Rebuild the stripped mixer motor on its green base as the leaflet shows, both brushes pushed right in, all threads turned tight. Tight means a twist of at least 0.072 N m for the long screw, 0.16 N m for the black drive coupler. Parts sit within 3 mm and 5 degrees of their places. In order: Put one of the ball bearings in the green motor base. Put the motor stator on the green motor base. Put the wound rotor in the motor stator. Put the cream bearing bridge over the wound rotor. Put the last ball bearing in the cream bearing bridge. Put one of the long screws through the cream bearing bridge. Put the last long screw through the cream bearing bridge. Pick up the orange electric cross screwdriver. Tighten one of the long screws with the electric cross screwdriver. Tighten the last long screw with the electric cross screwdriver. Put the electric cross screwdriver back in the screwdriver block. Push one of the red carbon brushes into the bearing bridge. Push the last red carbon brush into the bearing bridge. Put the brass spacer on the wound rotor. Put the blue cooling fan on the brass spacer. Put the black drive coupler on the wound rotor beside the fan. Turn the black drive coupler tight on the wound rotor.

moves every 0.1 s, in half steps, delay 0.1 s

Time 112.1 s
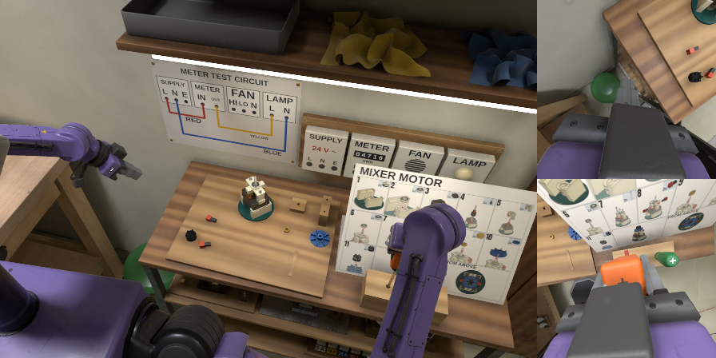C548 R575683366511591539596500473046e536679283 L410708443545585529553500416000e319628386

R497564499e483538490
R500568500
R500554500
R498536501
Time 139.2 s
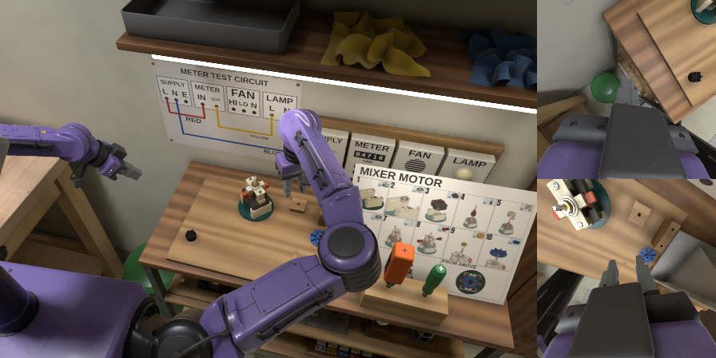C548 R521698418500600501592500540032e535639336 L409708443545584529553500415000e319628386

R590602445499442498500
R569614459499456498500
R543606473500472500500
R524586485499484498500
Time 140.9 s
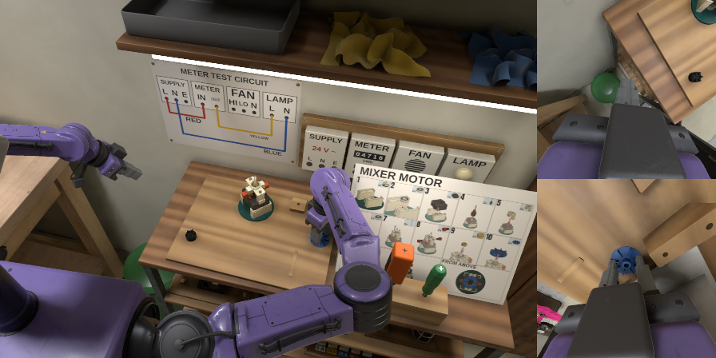C548 R538731407500600500571500571032e541654326 L409708443545584529553500416000e319628386

hold
hold
R500500500500500500468
hold
hold
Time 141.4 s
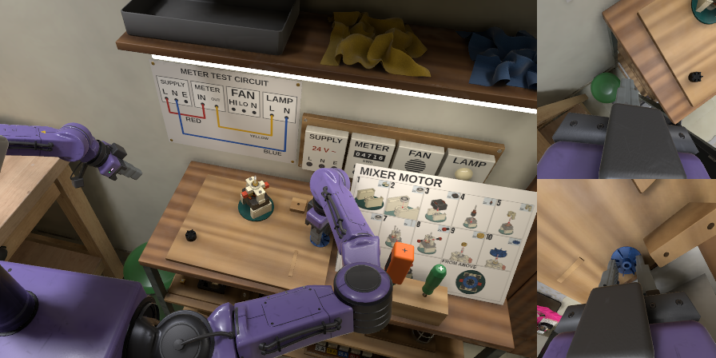C548 R538731407500600500571500571029e541654326 L409708443545584529553500416000e319628386

hold
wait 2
R498484501
R498458501
R490420507
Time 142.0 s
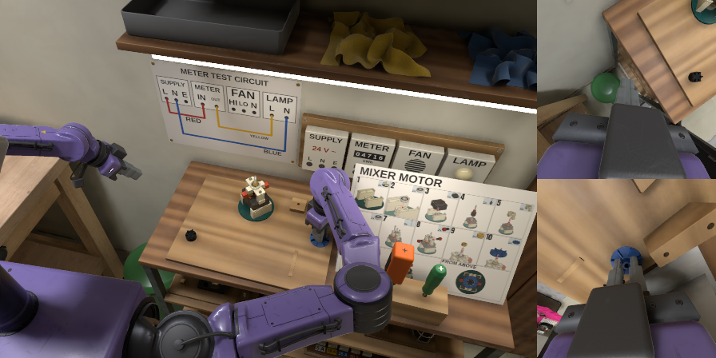C548 R538731407500600500571500571014e541654326 L409708443545585529553500416000e319628386

R476390515
R455374526
R433376541
R413390551
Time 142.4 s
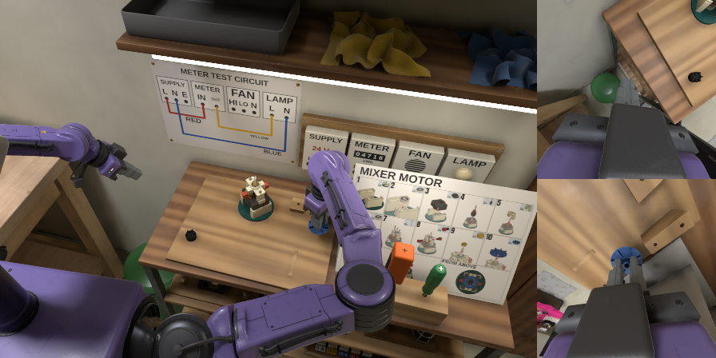C548 R535715409500600501571500571014e541650326 L410708443545585529553500415000e319628386

R398408562e463450571
R386428568e454454579
R377446574500498500500e445460588
R375462575
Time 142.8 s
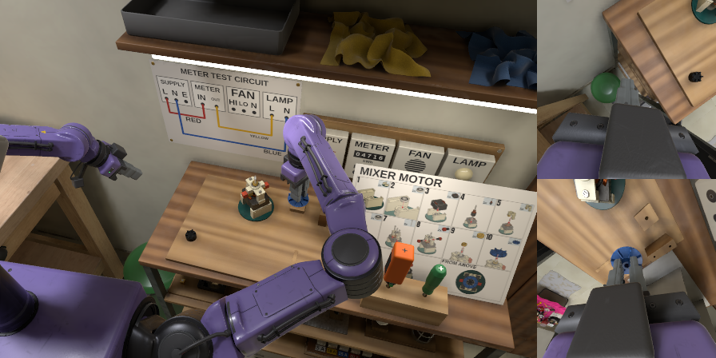C548 R519698419500600500571500571014e535641337 L409708443545585529554500416000e319628386

R381478572
R398492560
R422506545
R451510528
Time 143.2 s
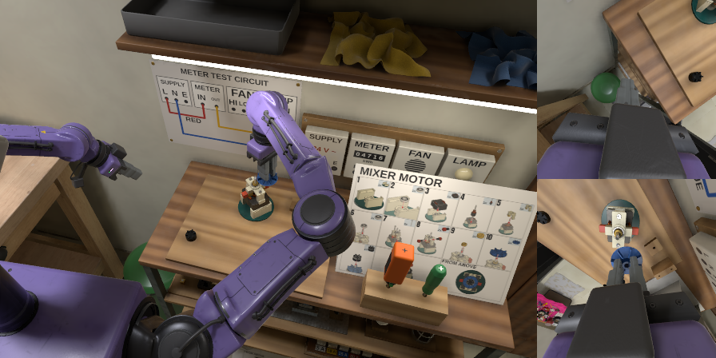C548 R499693431500600499570500571014e524635352 L409708443545585529554500416000e319628386

R478510514
R493504505
hold
hold
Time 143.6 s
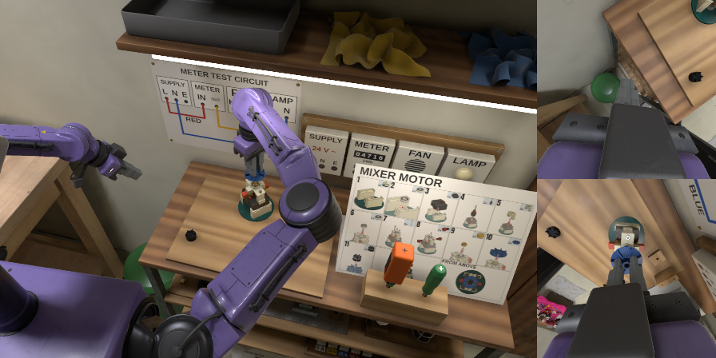C548 R493695435500600500570500571014e520635356 L409708443545585529553500416000e319628386

hold
R500520500
R500538500e506520504
R500546500
R500536500
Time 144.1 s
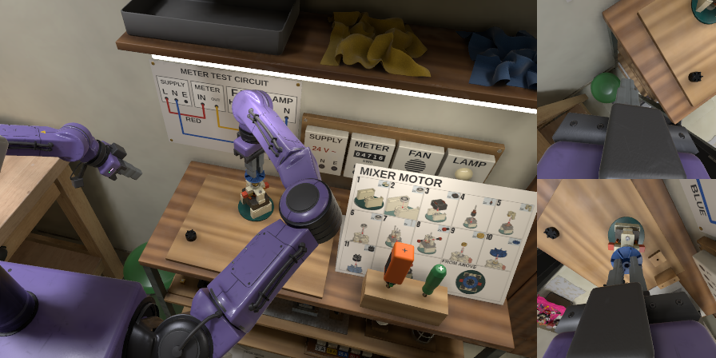C548 R493697435500600500570500571014e520636356 L409708443545584529553500416000e319628386

R500524500
R500516500
R500510500
hold
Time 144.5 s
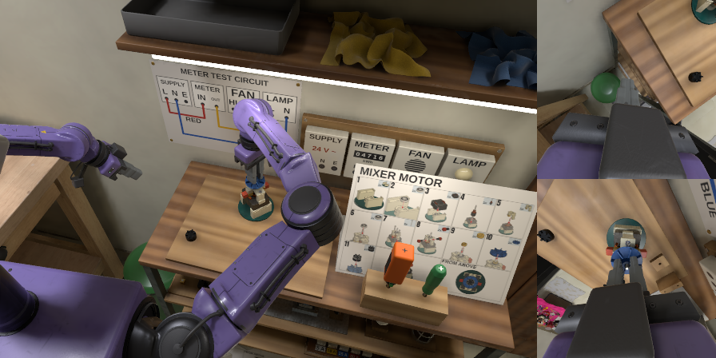C548 R493702435500600500570500571014e521638357 L409708443545584529553500416000e319628386

hold
R500500500500500500532
R500496500
R497476499
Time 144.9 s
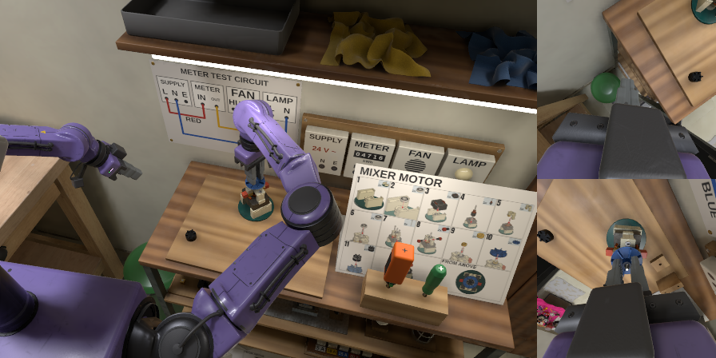C548 R493703435500600500570500571033e521638357 L409708443545584529553500416000e319628386

R491456495500496500500
R464446477500482500500
R430454456500464500500e502480486
R395474435500448500500e502486490
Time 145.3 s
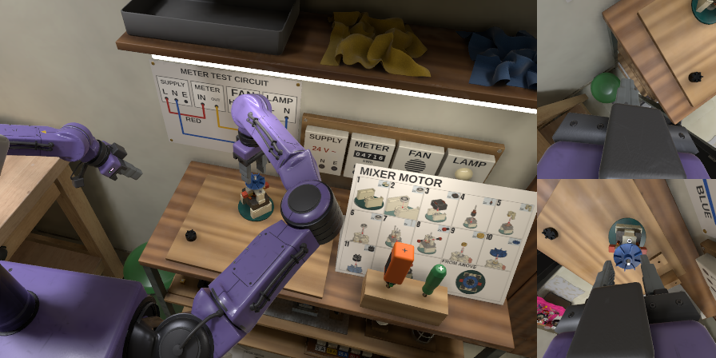C548 R491697434500600500568500573046e521636356 L410708443545585529553500415000e319628386

R375496424500438500500e500494496
R365524417500434500500e494500507
R367548417500434500500e488510518
R377576423498438501500e482522530
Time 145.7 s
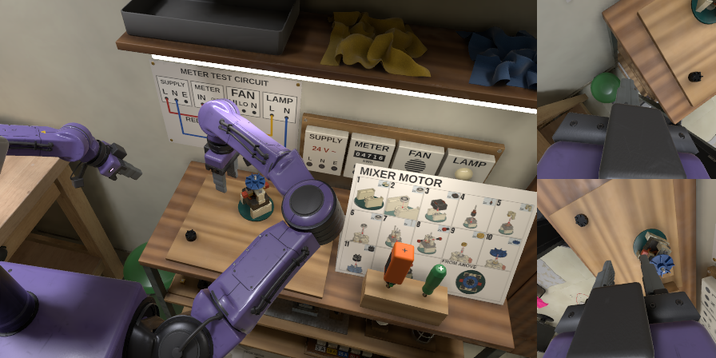C548 R472695423500600501541499591046e521634355 L409708443545585529553500415000e319628386

R391598432498444501500e478536538
R413618447498456501500e477546541
R437624460498468501500e480558539
R463610475
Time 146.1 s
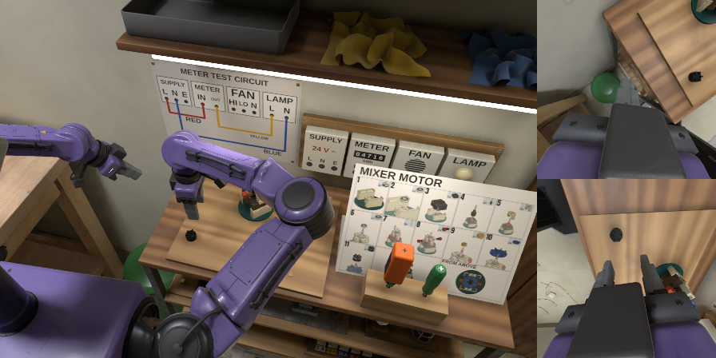C548 R453710411501600500508500600046e517638360 L409708443545584529553500416000e319628386

R481584487501490502500
R493550494
hold
hold
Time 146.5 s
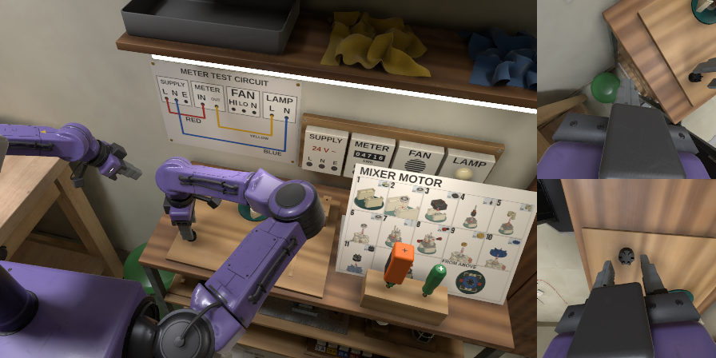C548 R448726408501600500500500600046e515646364 L409708443545585529553500416000e319628386

R500502500
hold
hold
hold
R500514500
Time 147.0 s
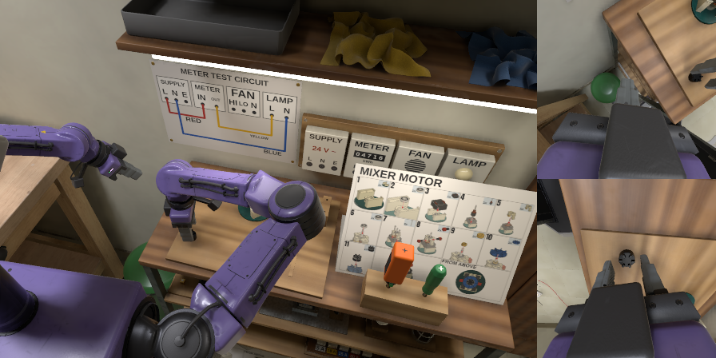C548 R448727408500600500500500600046e515646365 L409708443545585529553500415000e319628386

R502528499
R502538499
R500534500
R500522500
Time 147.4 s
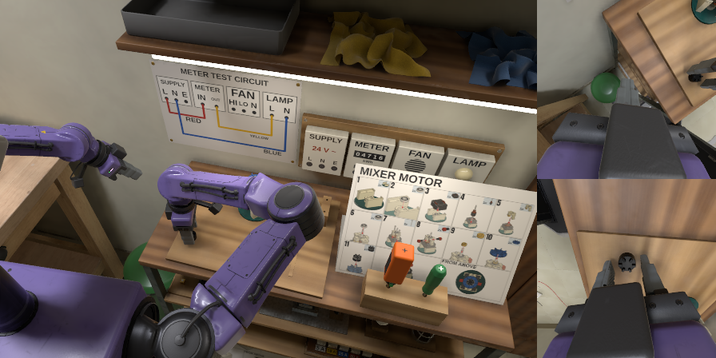C548 R448731408500600500500500600046e515648365 L409708443545584529553500416000e319628386

hold
R500502500500502500500
hold
hold
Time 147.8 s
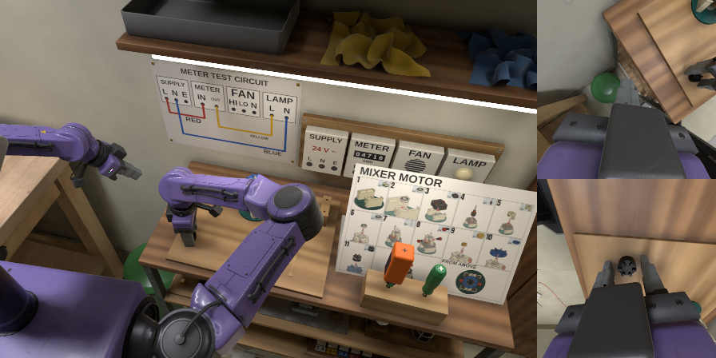C548 R448733408500600500500500600046e515649366 L409708443545584529553500416000e319628386

hold
R500498500500500500460
R500498500500500500460
R500500500500500500467
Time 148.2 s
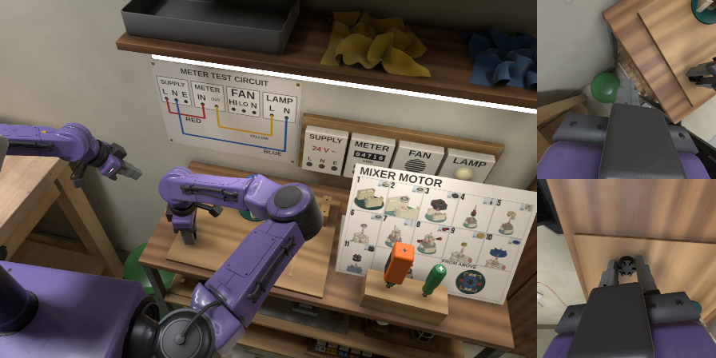C548 R448733408500600500501500600029e514649366 L409708443545584529553500416000e319628386

hold
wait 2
R502484499500498500500e505498496
R503456501e510484489
R510420507500488500500e512472484
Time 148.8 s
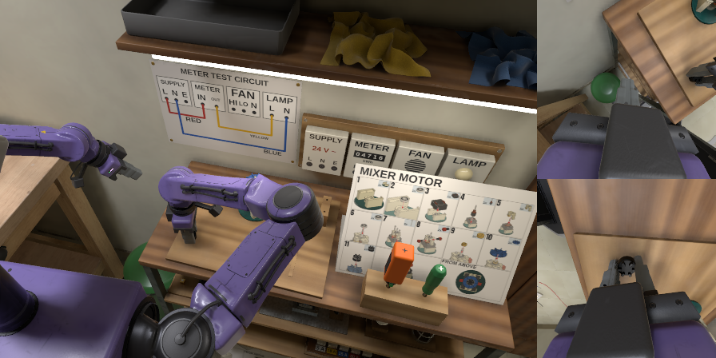C548 R448732408500600500500500600029e514649366 L409708443545585529553500416000e319628386

R521390513500474500500e517458475
R539380524500452500500e524464470
R557382534500432500500e528474468
R570400544498418501500e528488470
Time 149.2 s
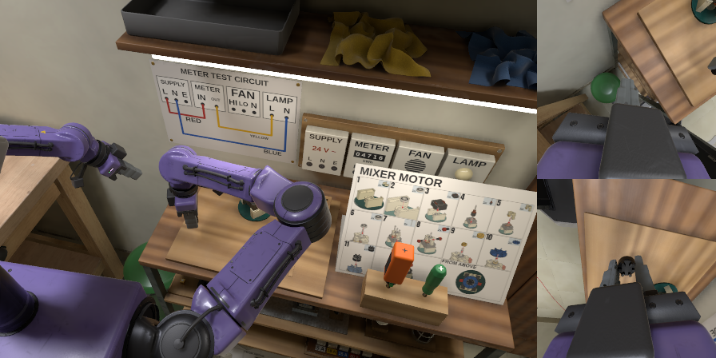C548 R452714411500600501483499598029e518643362 L409708443545584529553500415000e319628386

R577420547497410499500e522502480
R578440549499408498500e518512486
R578452549500408500500e517518488
R577464547500408500500e514520492
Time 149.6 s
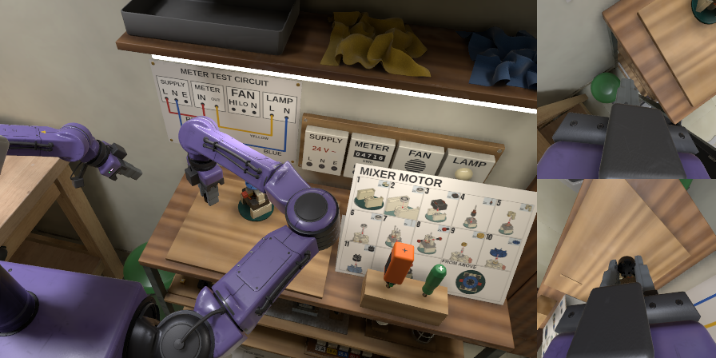C548 R465701418500600500436500577029e522643357 L409708443545585529553500415000e319628386

R577472547500408500500e511522495
R577480547502408499500e508526499
R578484549502408499500
R577492547502410499500
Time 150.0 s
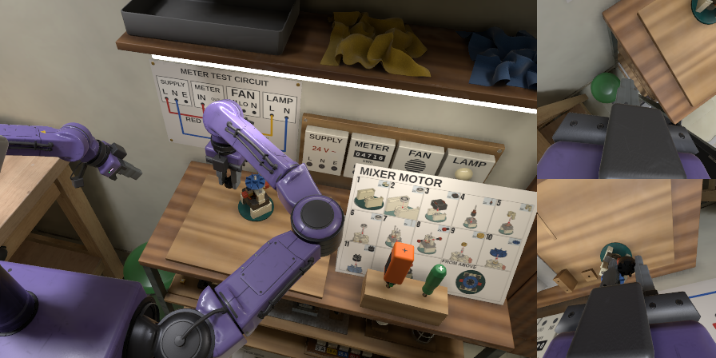C548 R478696426500600499405500533029e524646356 L409708443545584529553500416000e319628386

R571496543502414499500
R562504536502426499500
R547508527500444500500
R530510518500464500500
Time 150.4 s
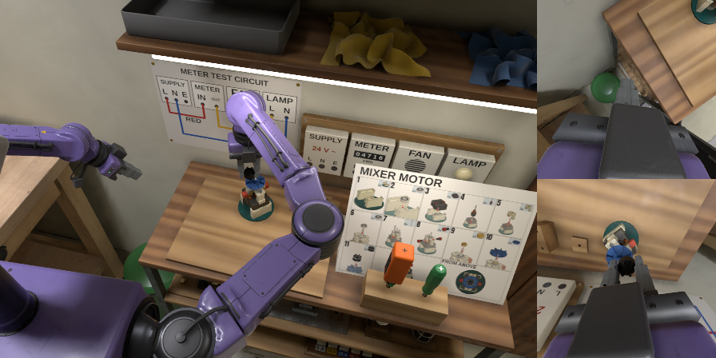C548 R490695433500600500401500485029e524650357 L409708443545584529553500416000e319628386

hold
R503502503502492499500
R500500500
hold
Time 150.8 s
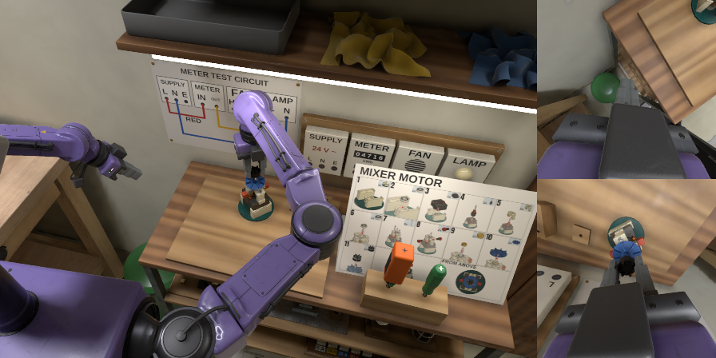C548 R493697435500600500404500473029e524652358 L409708443545584529553500416000e319628386

hold
R500510500e502512499
R500518500
R502524499
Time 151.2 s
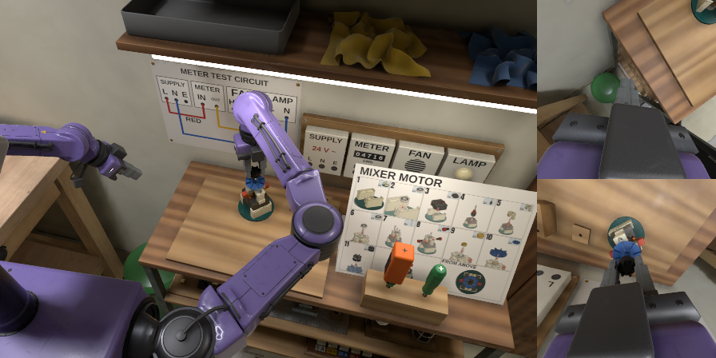C548 R493697435500600500404500473029e524652358 L409708443545584529553500416000e319628386

R502520499
hold
hold
R500502500
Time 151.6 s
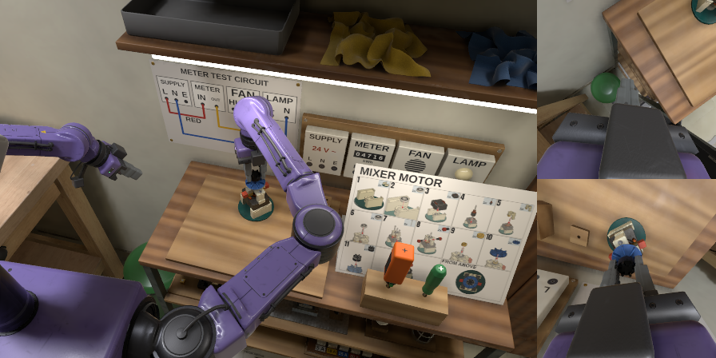C548 R493700435500600500404500473029e524654357 L409708443545584529553500416000e319628386

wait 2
R500506500
R500510500500504500500
R500512500500526500500
R500512500498554501500
R501512502498588501500e498490501
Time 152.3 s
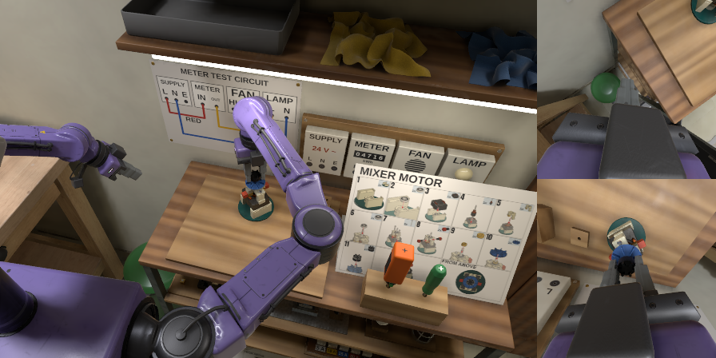C548 R493700435500600501402500480029e524654357 L409708443545584529553500415000e319628386

R501512502498612501500e499488498
R500512500498626501500e500482496
R500512500498632501500e497476499
R500512500500634500500e497476499
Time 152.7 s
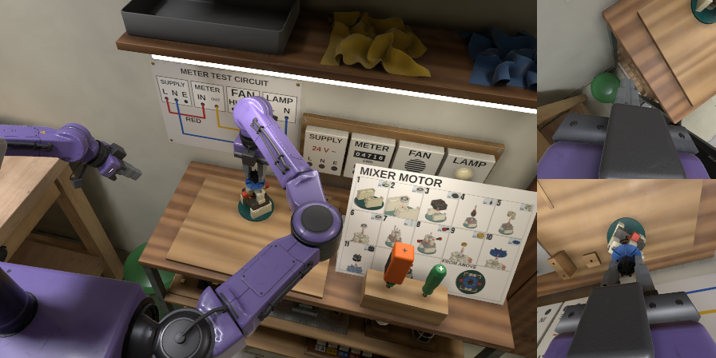C548 R493700435500600500409500542029e524651357 L409708443545584529553500415000e319628386

R500510500498634501500e497480499
R500510500498634501500
R501510502498632501500
R503510501498634501500
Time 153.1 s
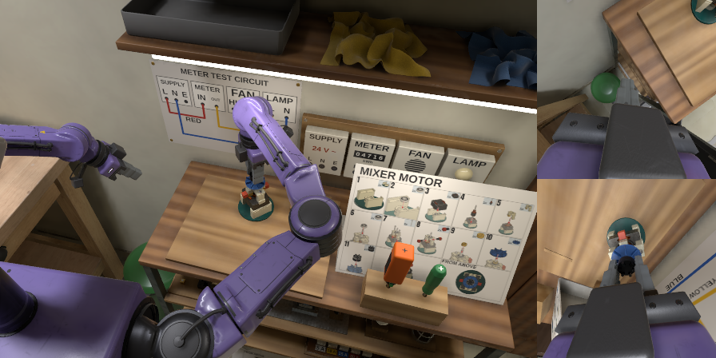C548 R493700435500600500465500594029e524647357 L409708443545584529553500415000e319628386

R502510499498634501500e494478501
R500510500500634500500e495480498
R500510500500632500500e493478499
R500510500498632501500e489472500
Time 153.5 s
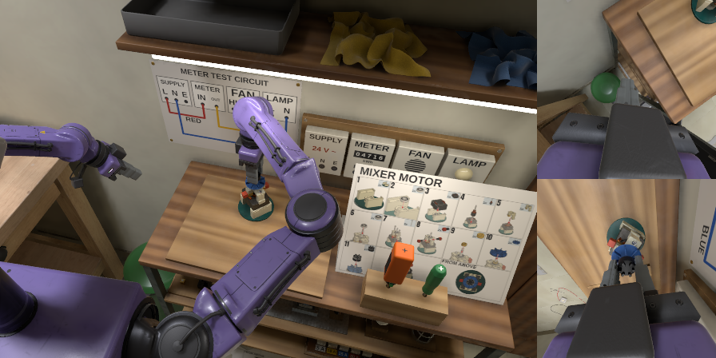C548 R493700435500600501541499591029e523642356 L409708443545584529553500416000e319628386

R502510499498634501500e489472500
R502510499498634501500e489474500
R500510500498634501500e487474501
R500510500498634501500e486474502
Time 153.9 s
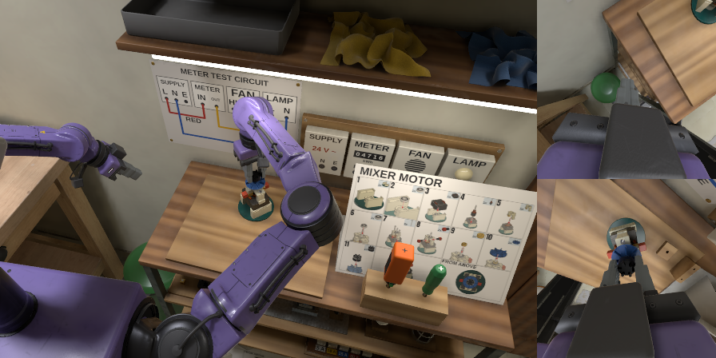C548 R493700435500600501593500537029e521637356 L409708443545584529553500416000e319628386

R500510500498634501500e483470501
R500510500498634501500e483472501
R500510500498634501500e481470502
R500510500498634501500e480470500
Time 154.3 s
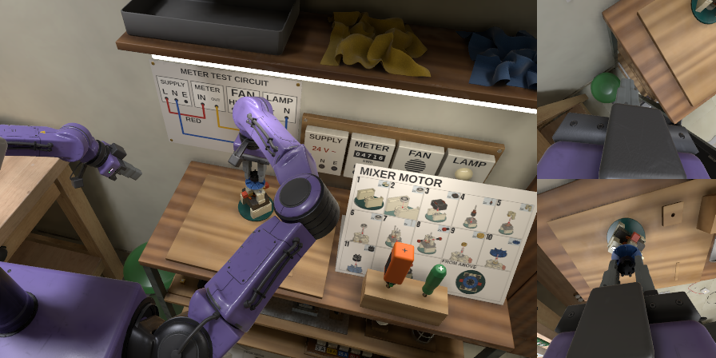C548 R493700435500600500592500461029e518632356 L409708443545584529553500416000e319628386

R502510499500634500500e478468501
R502510499500634500500e478470499
R502510499500630500500
R500510500500616500500
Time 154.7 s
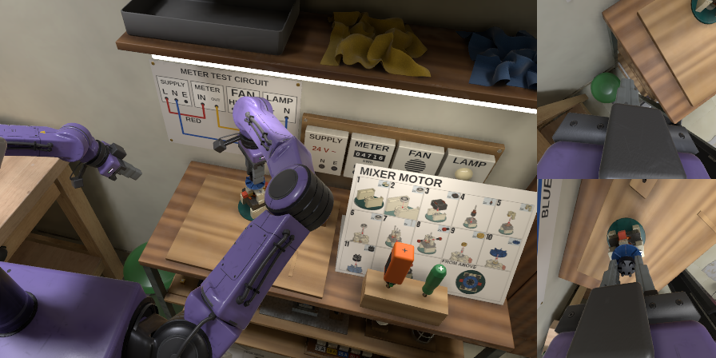C548 R493700435500600500538500408029e515627356 L409708443545584529553500416000e319628386

R500510500498596501500
R501510502498562501500
R503510501
hold
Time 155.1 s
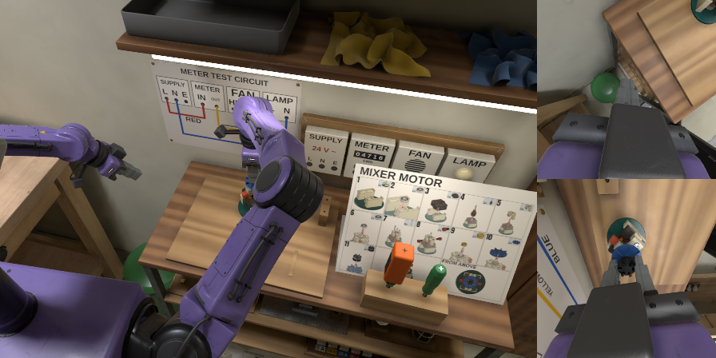C548 R493701435500600500488500401029e510622357 L409708443545584529553500416000e319628386

hold
hold
R500504500500500500511
R500500500500496500500
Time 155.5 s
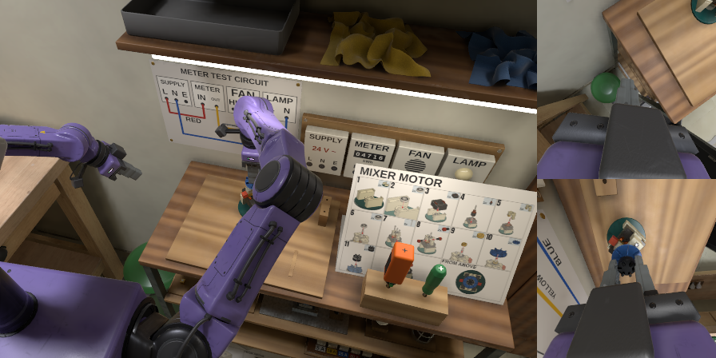C548 R493701435500600500486500401029e510621357 L409708443545584529553500415000e319628386

R501496502500474500500e512508497
R500494500500444500500
R499496498500410500500
R501500497500386500500e528532499
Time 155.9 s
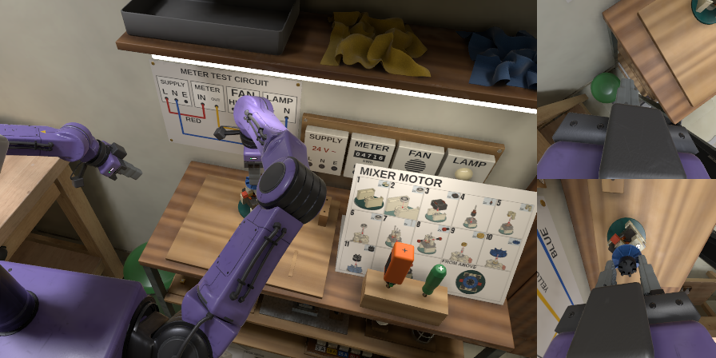C548 R493700435500600500505500400040e511623356 L409708443545584529553500416000e319628386

R500500500500372500500
R502502499500366500500
R500500500500364500500e524536500
R500500500500364500500
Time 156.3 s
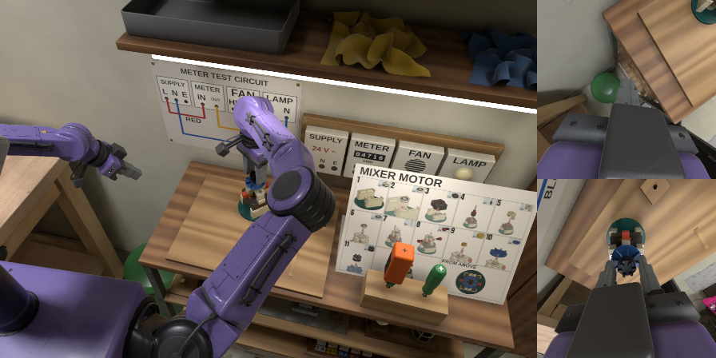C548 R493700435500600500571500430040e515628356 L409708443545585529553500415000e319628386

R500500500500364500500
R500500500500366500500e519536503
R500500500500364500500
R500500500500364500500
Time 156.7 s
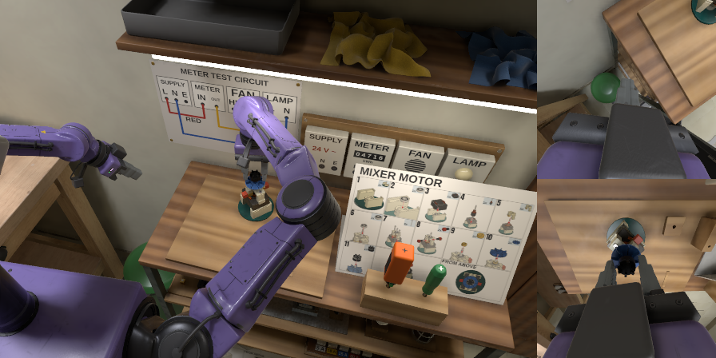C548 R493700435500600500600500502040e519633356 L409708443545584529553500416000e319628386

R500500500500364500500e512532503
R500500500500364500500
R500500500500366500500
R500500500500366500500e510532502
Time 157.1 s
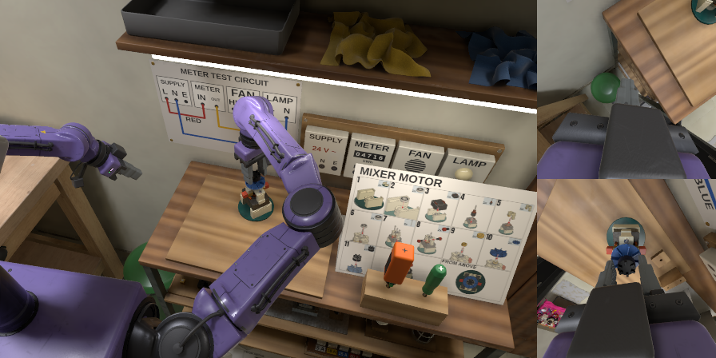C548 R493700435500600500568500573040e521639356 L409708443545584529553500416000e319628386

R500500500500364500500
R500500500500364500500
R500500500500364500500e507530501
R500500500500364500500
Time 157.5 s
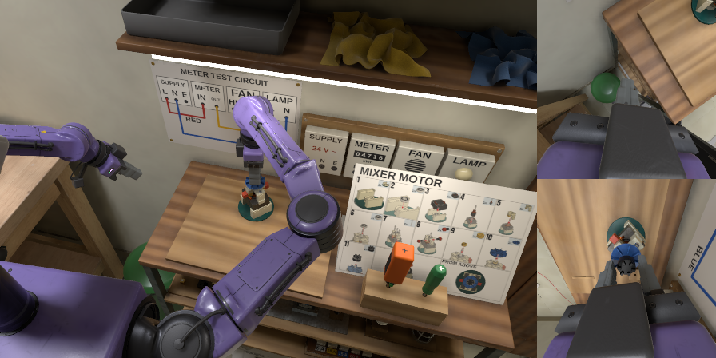C548 R493700435500600500495500600040e523644357 L409708443545585529553500415000e319628386

R499500498500364500500
R500500500500364500500e503530503
R500500500500364500500
R500502500500364500500
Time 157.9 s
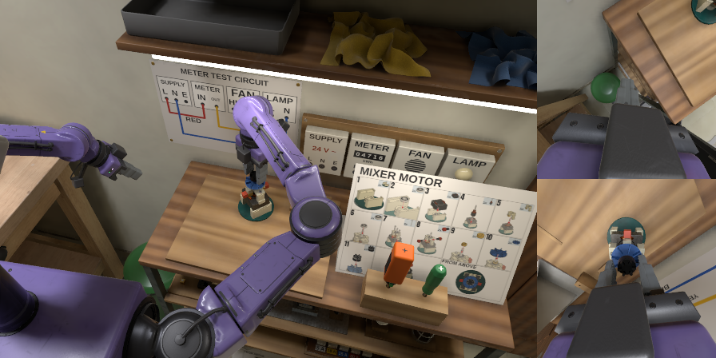C548 R493700435500600500425500566040e524648357 L409708443545585529553500415000e319628386

R500500500500366500500e503528501
R500500500500368500500
R500500500500382500500
R500500500500404500500
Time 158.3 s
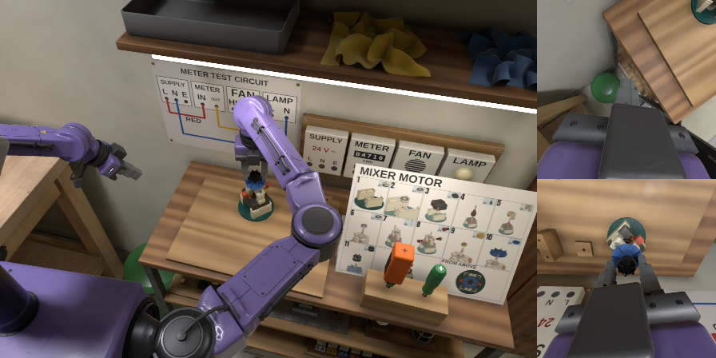C548 R493700435500600500400500493040e524653358 L409708443545584529553500416000e319628386

R500500500500440500500
R499500498500470500500
hold
hold
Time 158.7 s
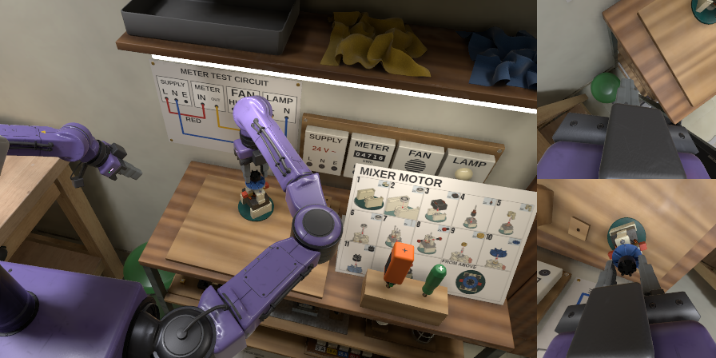C548 R493700435500600500409500459040e524655358 L409708443545584529553500416000e319628386

R500500500
hold
R500500500500500500460
hold
hold
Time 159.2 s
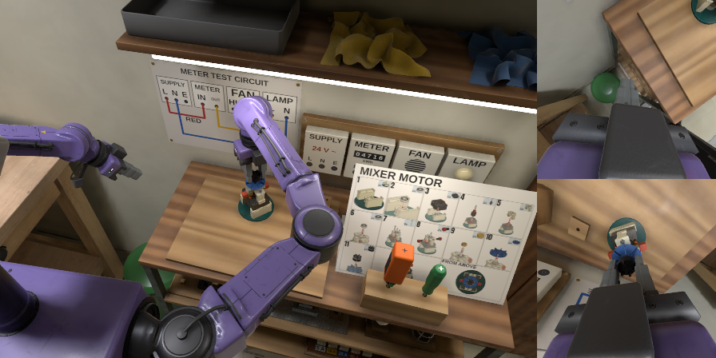C548 R493700435500600500409500459029e524655358 L409708443545585529553500415000e319628386

hold
R500502500
R500508500e499512503
R500512500500514500500
R500512500500540500500
R500512500498574501500
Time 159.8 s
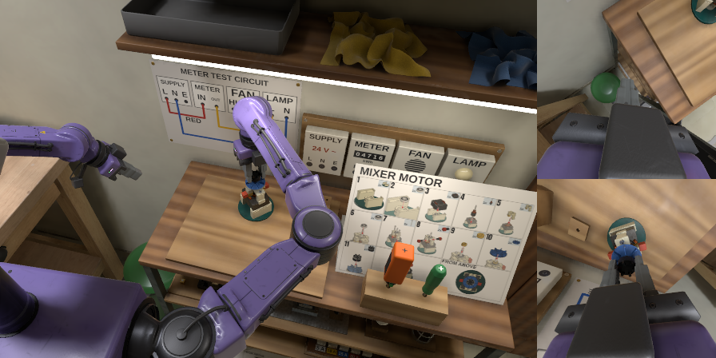C548 R493700435501600500407501462029e524656358 L409708443545584529553500416000e319629386

R501512502498604501500e502486495
R503512501498624501500e502482495
R503512501500634500500e501482497
R502512499500636500500e500476496
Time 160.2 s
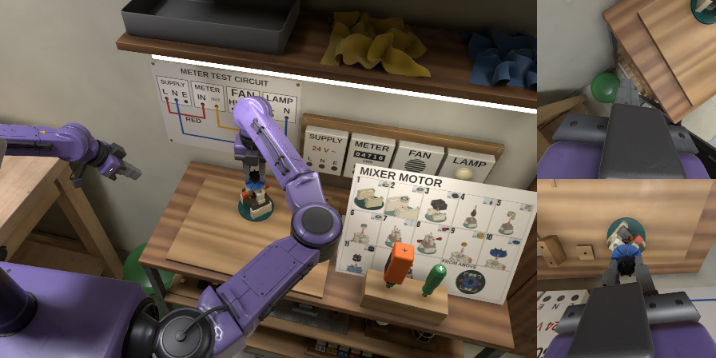C548 R493700435500600500402500520029e524653358 L409708443545584529553500415000e319628386

R500512500500636500500e500480496
R501512502498636501500
R501512502498638501500
R503512501498638501500e496478500
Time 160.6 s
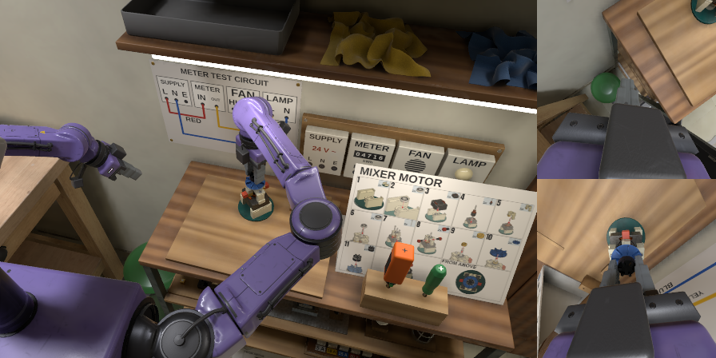C548 R493701435500600501446500584029e524649357 L409708443545584529553500415000e319628386

R502512499498638501500
R502512499498636501500
R502512499498636501500e493472499
R500512500497638499500e491474500
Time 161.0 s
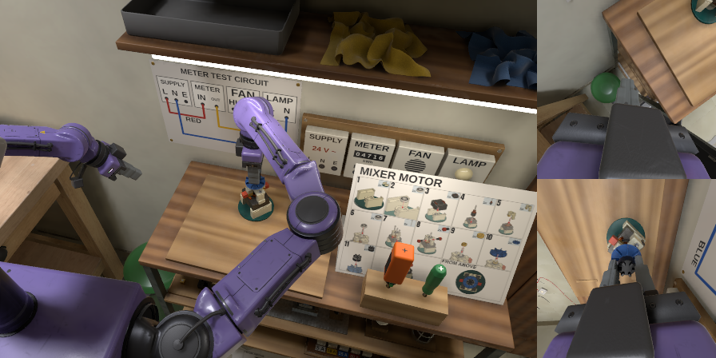C548 R493701435500600501522499597029e523644357 L409708443545584529553500415000e319628386

R500512500497638499500e490478502
R500512500498638501500e491476500
R502512499498636501500e489474500
R502510499498636501500e488472499
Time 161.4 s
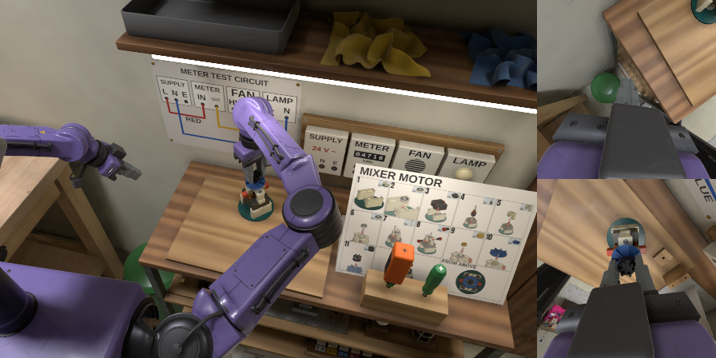C548 R493701435500600501586500552029e522639356 L409708443545584529553500416000e319628386

R502510499498638501500e485468500
R503510501498638501500e483470501
R501510502498638501500e481470502
R500510500498636501500e481472502
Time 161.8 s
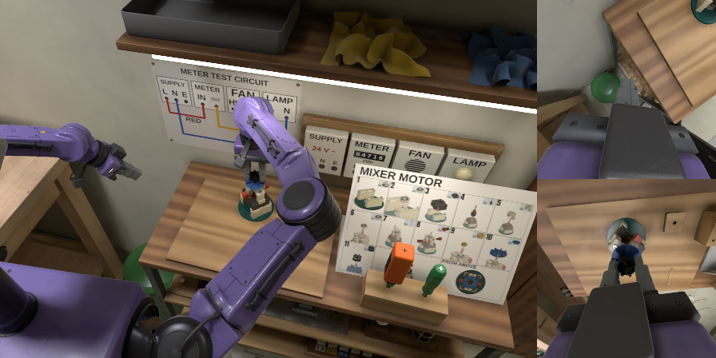C548 R493701435500600500597500475029e519634356 L409708443545584529553500416000e319628386

R500510500499636498500e479470503
R502510499499636498500e478468501
R502510499500638500500e476468504
R502510499500628500500e475470502
